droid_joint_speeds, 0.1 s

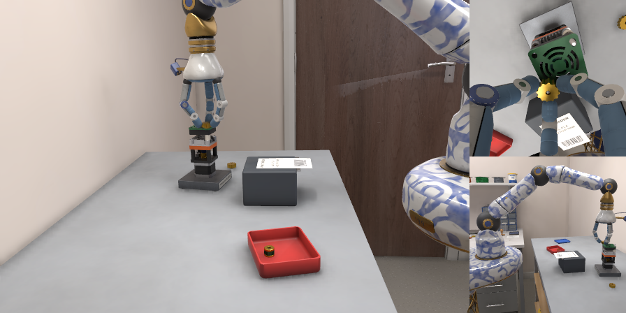R joints 17 44 -32 68 23 74 127, 528 -316 160, 0 1 -100, -100 -10 0, 23, tips 0 -19 147, 17 9 147, -15 12 147. Torso joints 509. Base. Camera 699 593 322, -24 -94 -26, -97 26 -4

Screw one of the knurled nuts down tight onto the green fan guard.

[-0.01, -0.07, -0.02, -0.01, -0.02, 0.08, 0.01, 0.82, 0.000, 0.000, 0.000, 0.015, 0.004, -0.007, -0.007, 0.013, 0.000, 0.000, 0.000, 0.000, 0.00]
